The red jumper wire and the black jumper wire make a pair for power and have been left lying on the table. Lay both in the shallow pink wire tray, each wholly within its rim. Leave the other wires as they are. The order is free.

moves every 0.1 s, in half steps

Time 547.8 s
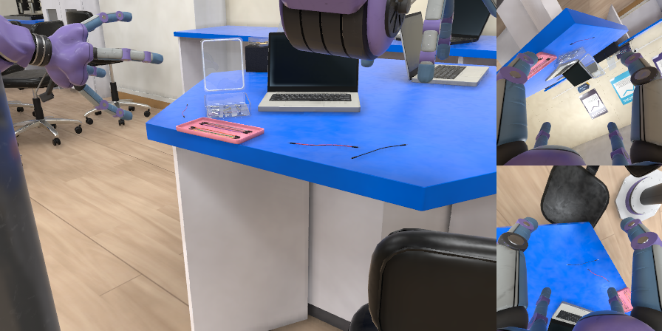C521 R571532438500600500412500547195t500390679i609500679m500609679r391500679 L426541510566529569425521563196t500610679i610500679m500390679r390500679

hold
Li503500499r497500499
Li513500495r487500495
Li523500489r477500489
Li529500483r471500483
Li522500484r478500484
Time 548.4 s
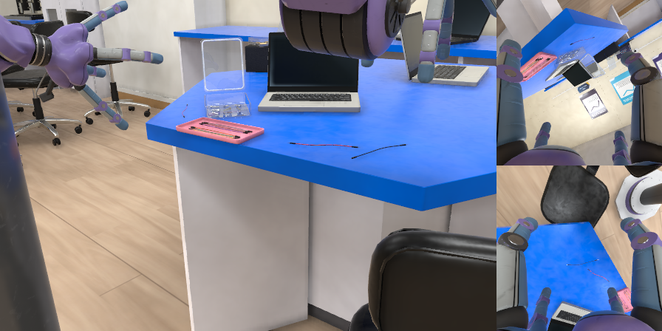C521 R571532438500600500412500547195t500390679i609500679m500609679r391500679 L426541510566529569425521563196t500610679i638500665m500390679r362500665

Li512500491r488500491
Li505500496r495500496
Li505500496r495500496
Lt500499500m500501500
R505500497502500499500 L506500499496496500500t500488500m500512500
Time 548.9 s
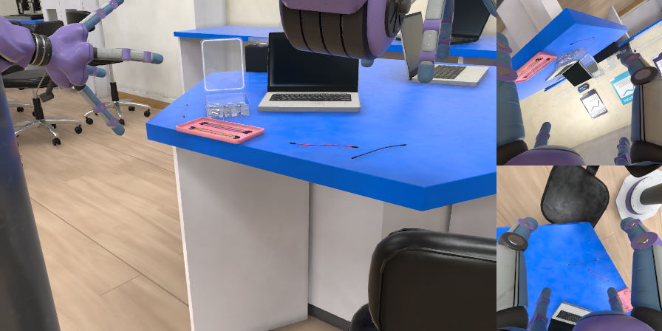C521 R571532438500600501412500547195t500390679i609500679m500609679r391500679 L426541510566529569425521562196t500608679i645500658m500391679r355500658

R511500491504500495500 L517500497487492498500t500488500m500512500
R515500486506500494500 L523498496482488497500t500490500m500511500
R516500484506500494500 L526498497482486497500t500494500m500511500
R517498485506500494500 L528498496483488498500t500495500m500511500
R520500483505500493500 L528498493481488499500t500495500m500511500
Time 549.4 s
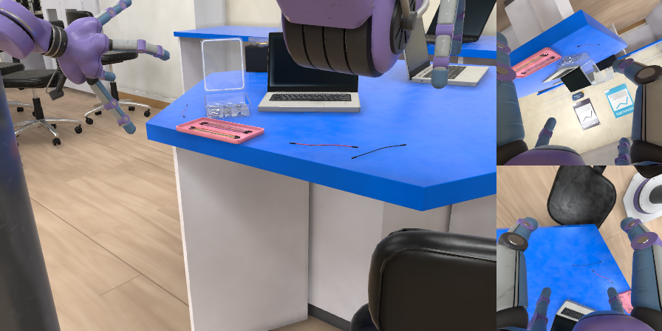C521 R575532435505600506411502547195t500390679i609500679m500609679r391500679 L432540509559539571420532550161t500593679i646500658m500412679r354500658

R525500479507500492500 L531498494477486497500t500493500m500511500
R529500474510500490500 L535500493475484496500t500492500m500511500
R536500470511500487500 L537500492473482497500t500492500m500511500
R541498467513500486500 L542500492470482496500t500492500m500511500
R543498463514500485500 L546500492467480496500t500492500m500512500
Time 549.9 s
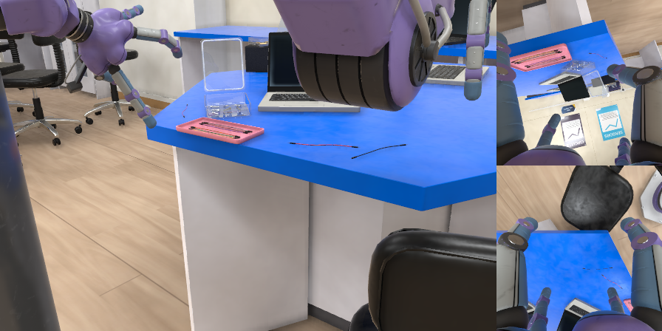C521 R585531427516598515412507547195t500390679i609500679m500609679r391500679 L442541507550554568415544528132t500580679i646500658m500429679r354500658

R542500461516500484500 L548498491467478496500t500492500m500512500
R543500463516500484500 L546498492467478496500t500492500m500512500
R543500463516500484500 L544500493467478496500t500492500m500512500
R543498463514500485500 L545502494468478498500t500490500m500512500
R542500464514500485500 L547500493468478498500t500488500m500513500
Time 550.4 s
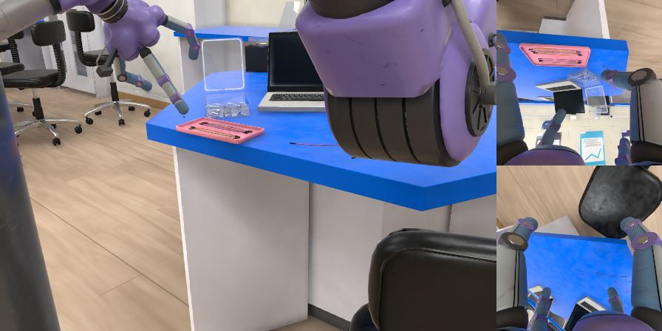C521 R595531419529592526413513548195t500390679i609500679m500609679r391500679 L452541505541569559414551500104t500568679i646500658m500445679r354500658

R539500468514500485500 L545500494467478496500t500488500m500513495
R534500471512500489500 L543502494466478497500t500487500m500513490
R526498478510500490500 L544502493467478499500t500487500m500512487
R522500482508500493500 L545500494468478498500t500487495m500511489
R512500489504500495500 L545500494468478498500t500487489m500511493
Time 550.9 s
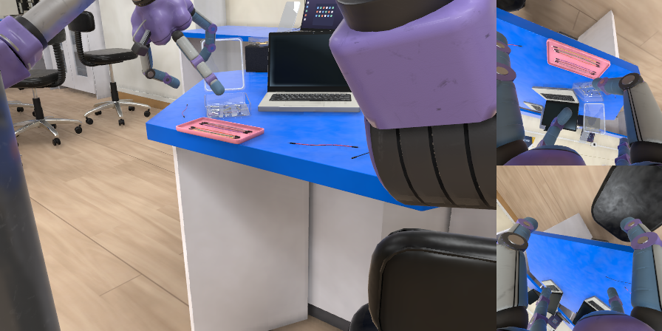C521 R604531412538586535415518550195t500390679i609500679m500609679r391500679 L465542502533584542420549465058t500545676i646500658m500467665r354500658

R506500494 L544502495468478498500t500489488m500510497
R501500497502500499500 L544502495467478496500t500488489m500513499
R500500500 L544504495467478496500t500489494m500511500
L544504495467478496500m500505500
L544504493467480496500t500495499m500504499
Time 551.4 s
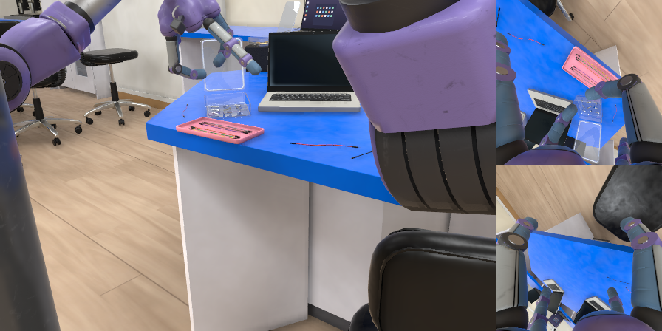C521 R605531412539585536415518550195t500390679i609500679m500609679r391500679 L477543500530593522432538437027t500528663i646500658m500481663r354500658

L543502494467480496500t500496500
L544502495467480496500t500496500m500502500
L544504495467480496500t500494500
L543504494467478496500t500494499
L543504494467478496500t500495500
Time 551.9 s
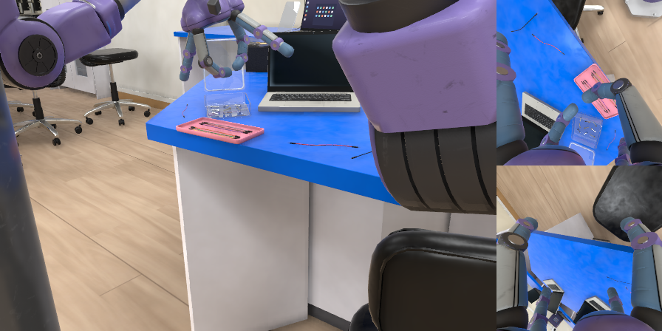C521 R605531412539585536415518550195t500390679i609500679m500609679r391500679 L489544497532595500448518417017t500520663i646500658m500483663r354500658

L544506495467480496500t500499499i499500500m500503498r501500500
L544506495469480495500t500497497i496500503m500507495r504500503
L543506494469478495500t500498500i501500499m500499500r499500499
L543506494469478495500m500497502
L543506494469480495500
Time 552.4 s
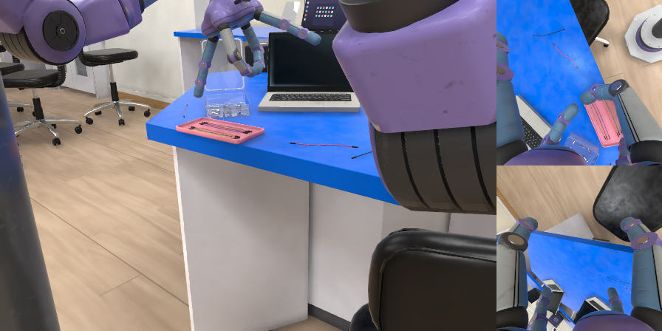C521 R605531412539585536415518550195t500390679i609500679m500609679r391500679 L500546495537591479465493407013t500517662i646500657m500484662r354500657

L543506494469480495500
L541506495469480495500
L536506495472482495500
L530506496476484495500
L520504498486488496500
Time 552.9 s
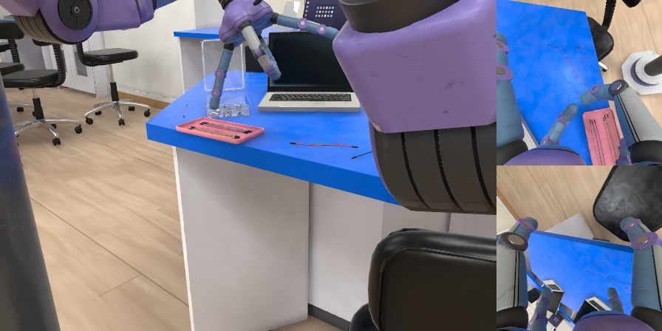C521 R605531412539585536415518550195t500390679i609500679m500609679r391500679 L510547493544582464480470407014t500517663i646500657m500483663r354500657

hold
hold
hold
L502502499
L513508490503500505500
